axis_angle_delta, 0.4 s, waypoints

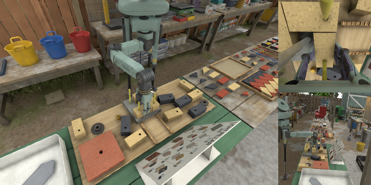R 812 -89 86, 0 0 -100, 91 42 0, 54. Base. Camera 1303 -182 715, -70 9 -70, 12 99 1

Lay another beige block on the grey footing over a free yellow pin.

position: -0.1 0.0 0.0; rotation: 0.11 -0.34 -0.93 0.7; gripper: 6.9
base: 0.0 0.0 0.0
